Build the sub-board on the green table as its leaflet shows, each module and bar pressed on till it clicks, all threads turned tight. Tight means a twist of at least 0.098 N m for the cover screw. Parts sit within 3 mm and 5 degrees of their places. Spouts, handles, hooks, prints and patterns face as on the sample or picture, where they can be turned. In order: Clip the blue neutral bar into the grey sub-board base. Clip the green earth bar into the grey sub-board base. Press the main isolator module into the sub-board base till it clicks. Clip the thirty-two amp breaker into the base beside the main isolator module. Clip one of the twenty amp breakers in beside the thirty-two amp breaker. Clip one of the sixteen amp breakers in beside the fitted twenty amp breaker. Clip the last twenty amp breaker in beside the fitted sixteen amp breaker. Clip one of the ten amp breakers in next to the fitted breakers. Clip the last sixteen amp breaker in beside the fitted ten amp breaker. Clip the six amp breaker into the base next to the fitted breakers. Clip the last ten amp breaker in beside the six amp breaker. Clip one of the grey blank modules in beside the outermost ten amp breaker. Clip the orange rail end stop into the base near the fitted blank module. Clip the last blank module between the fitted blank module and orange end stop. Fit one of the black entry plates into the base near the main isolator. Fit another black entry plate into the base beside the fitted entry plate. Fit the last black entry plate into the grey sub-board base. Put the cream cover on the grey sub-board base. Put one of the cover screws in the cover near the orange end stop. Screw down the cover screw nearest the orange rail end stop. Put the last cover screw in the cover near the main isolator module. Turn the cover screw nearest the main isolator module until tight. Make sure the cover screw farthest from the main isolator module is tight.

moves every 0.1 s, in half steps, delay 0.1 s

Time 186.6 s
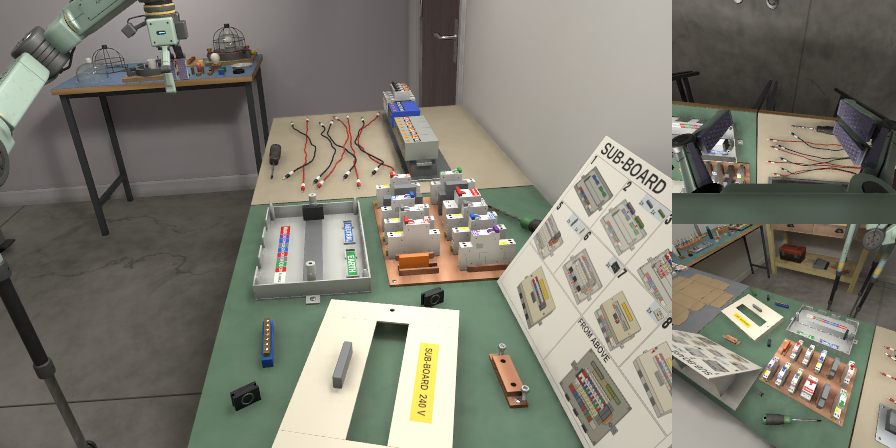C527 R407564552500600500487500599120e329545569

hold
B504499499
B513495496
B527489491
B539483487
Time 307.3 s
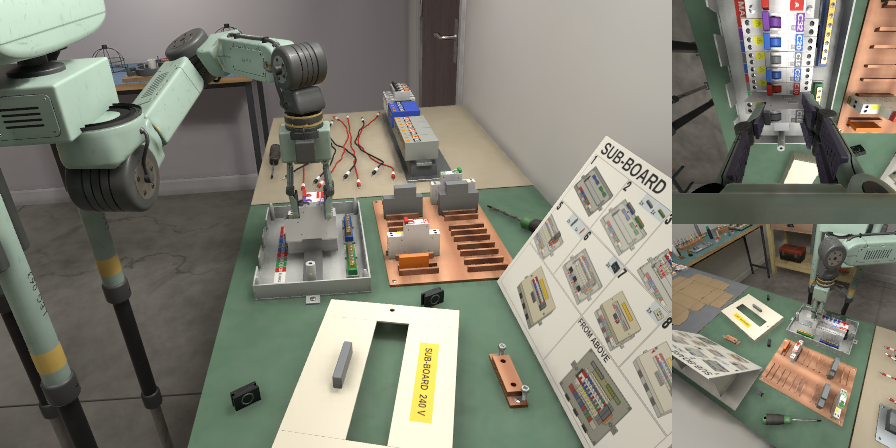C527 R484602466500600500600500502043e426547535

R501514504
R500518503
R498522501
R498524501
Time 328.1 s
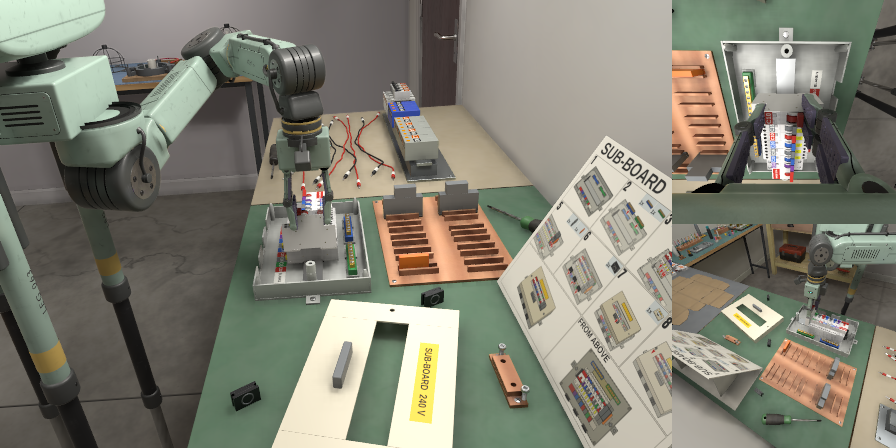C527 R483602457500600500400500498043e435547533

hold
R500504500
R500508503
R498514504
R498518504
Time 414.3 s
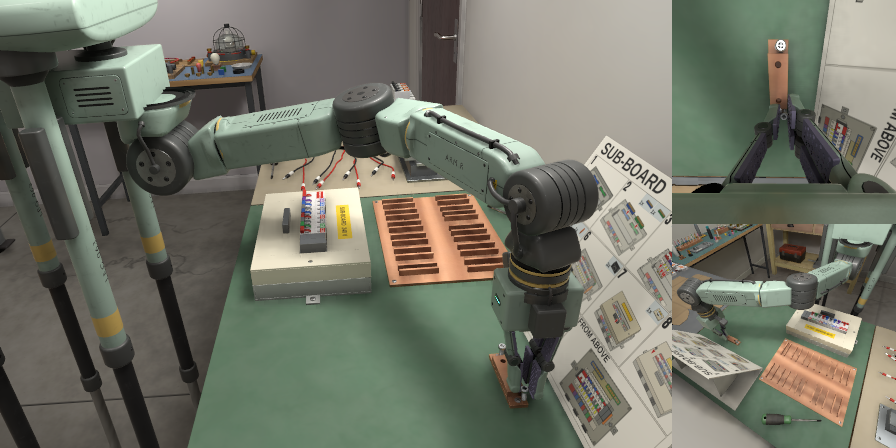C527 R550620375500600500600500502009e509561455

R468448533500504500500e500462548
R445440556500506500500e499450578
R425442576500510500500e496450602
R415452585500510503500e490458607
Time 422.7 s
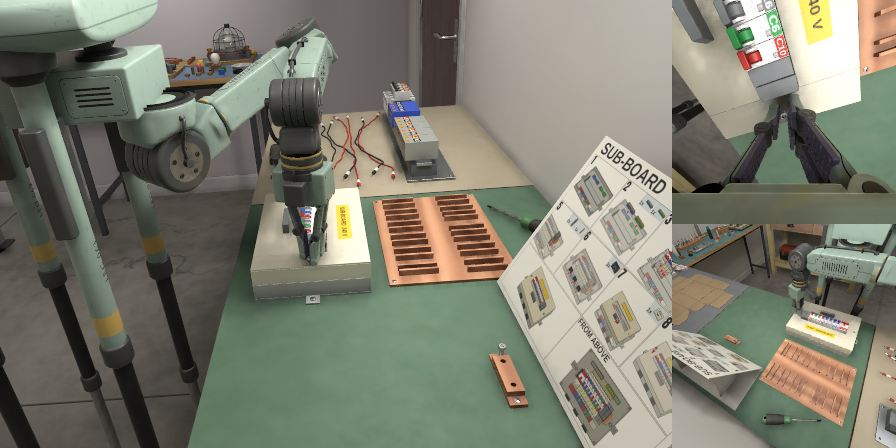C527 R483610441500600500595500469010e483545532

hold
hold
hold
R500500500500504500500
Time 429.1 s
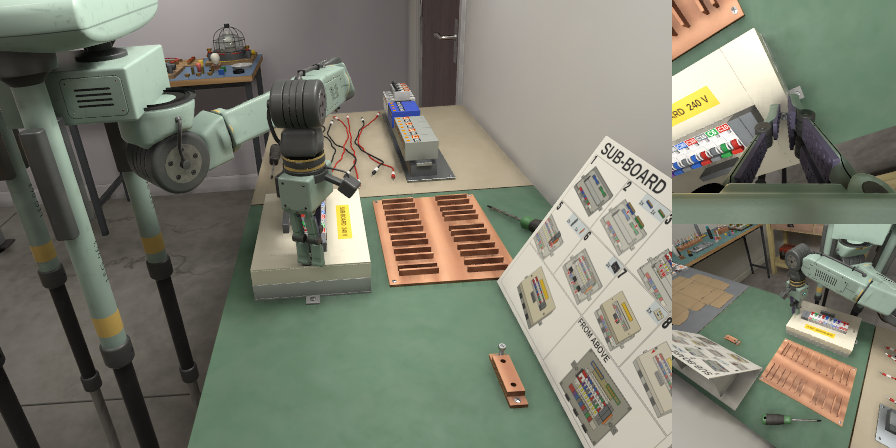C527 R484610438501600500441500419009e493564528

R493500498501614502500e508510493
R493500501501604502500
R494500502501582502500e512534492
R495500504501556502500
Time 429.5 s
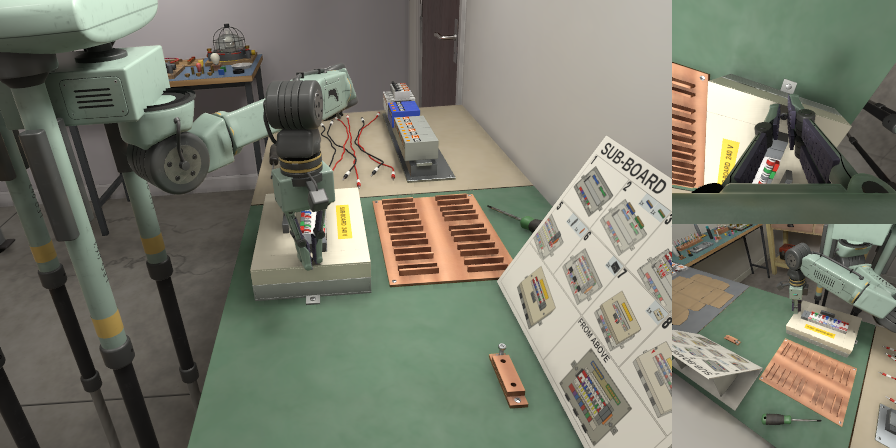C527 R483610438501600499402500479009e495568526

R498500504501532502500
hold
hold
hold
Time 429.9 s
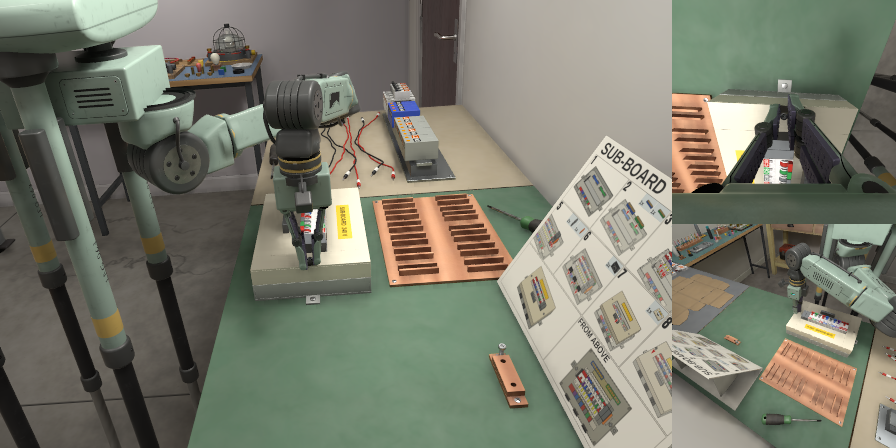C527 R483610438500600499400500493009e495570525

R500500503503500500510
R500500503503500500507
hold
R500500503500498500500
R501500502500488500500
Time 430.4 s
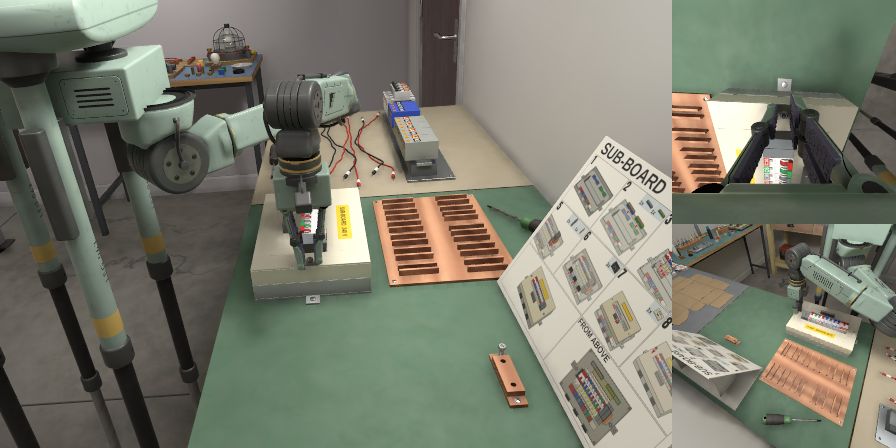C527 R483610438500600500400500493016e495570525

R503500500500472500500
R503500500500444500500e491474508
R504500502500414500500e483458514
R505500503500392500500
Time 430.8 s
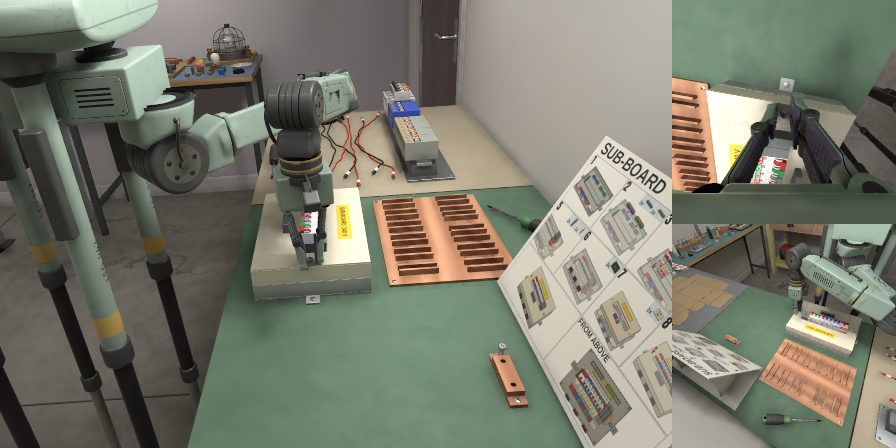C527 R483610438500600500406500465016e494565527

R504500505500382500500e476448515
R504500505500378500500e472440514
R502498506502378499500
R501498507500382500500e470444511
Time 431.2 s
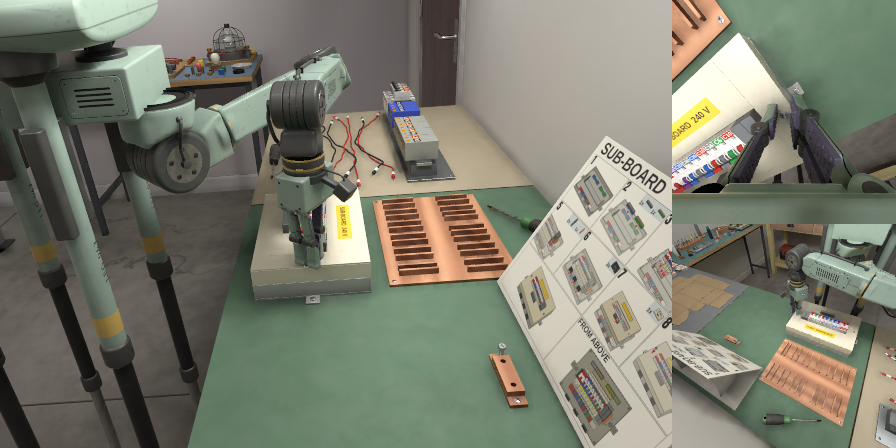C527 R484610439500600500464500407016e488553529

R501500507500382500500
R498500507500380500500e481474509
R497500505500380500500e495504507
R497500505500386500500e497504505
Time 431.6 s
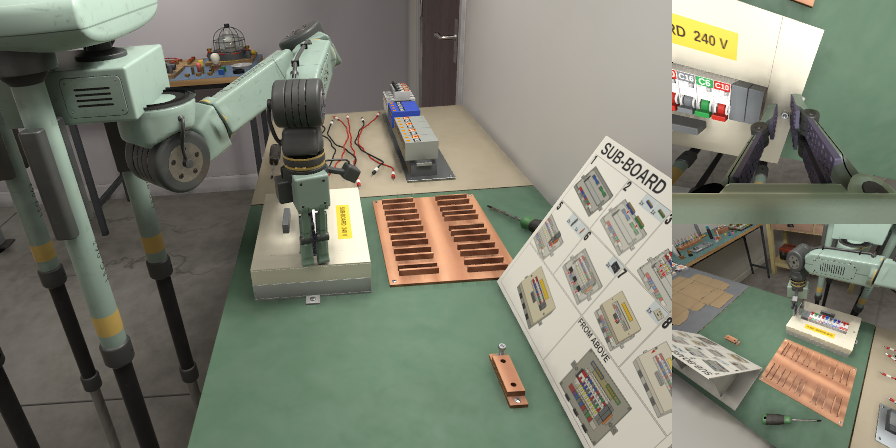C527 R484610441500600500548500412016e484548531

R497500503500398500500e497500503
R497500503500418500500e500506500
R497500503500444500500
R498500501500470500484
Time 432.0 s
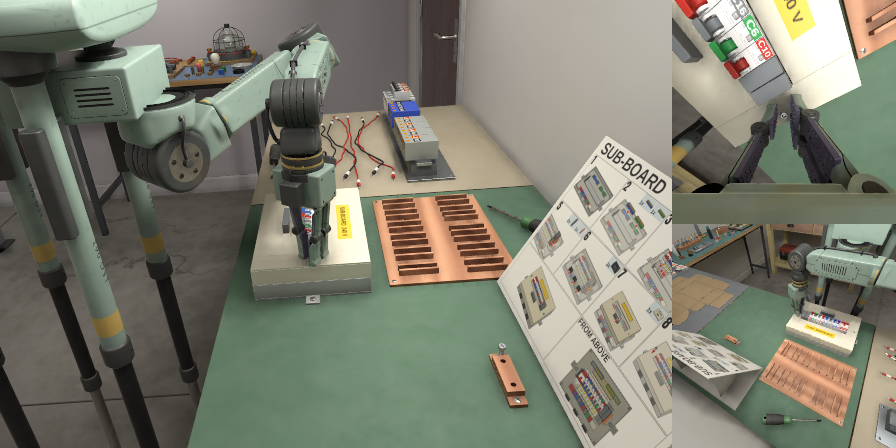C527 R483610441500600500592500461016e484548532

R500500500500488500500
R500500500
hold
hold
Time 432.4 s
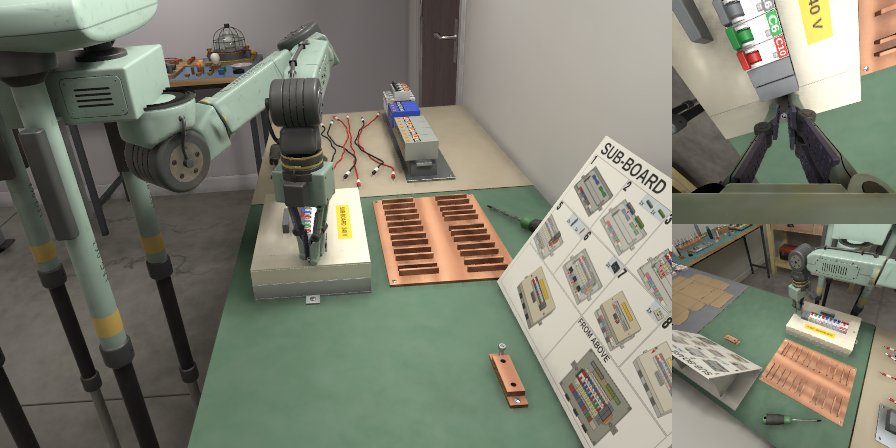C527 R483610441500600500595500469010e483547532

hold
hold
hold
R500500500500510500500
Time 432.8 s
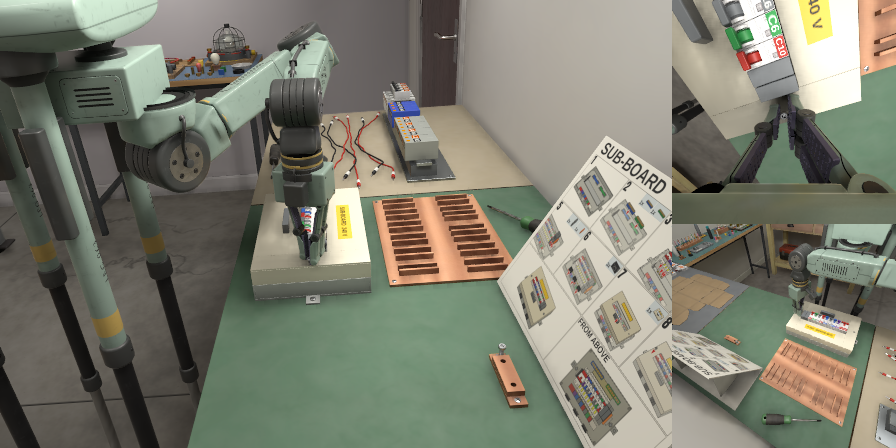C527 R483610441500600500595500469009e483547532

R502500499500528500500
R502500499500556500500
R503500497500586500500e522542494
R505500496500606500500
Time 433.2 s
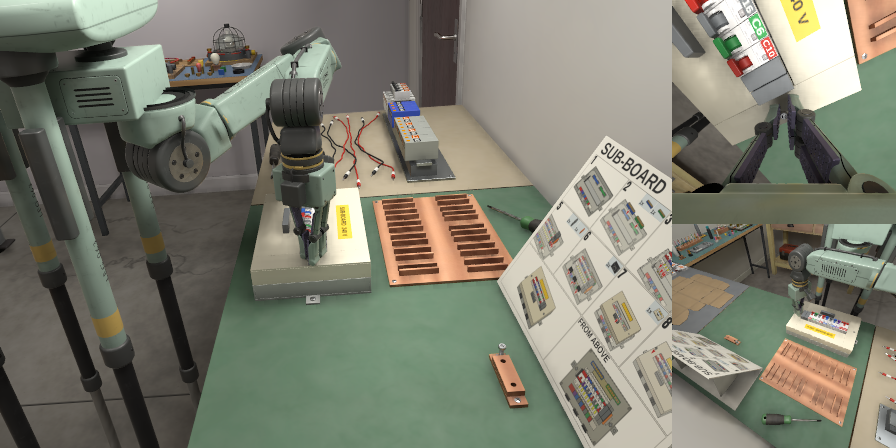C527 R484610441500600500582500443009e487553531

R503500495500618500500e528554486
R500500494500620500500
R500500494500618500500e519536486
R498500494500620500500e509510492
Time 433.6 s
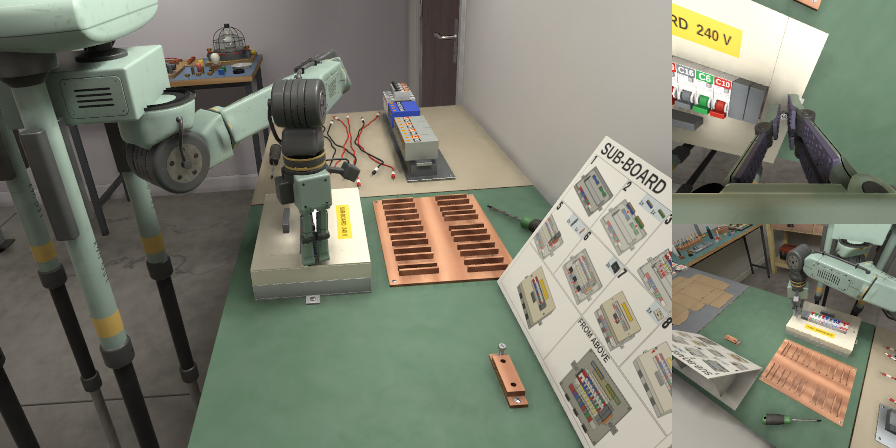C527 R484610440500600500513500401009e492564528

R496500495500620500500e505500493
R496500495500620500500e505502496
R495500497500622503500e508514493
R493500498501616502500e504502499
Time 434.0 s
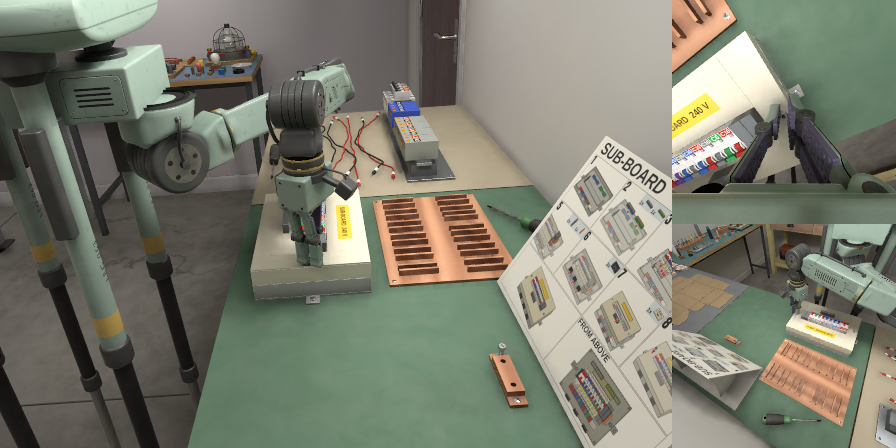C527 R484610438501600500433500426009e493565527

R494500500500602500500e502500496
R496500501500582500500
R497500503501554502500
R497500503501530502500
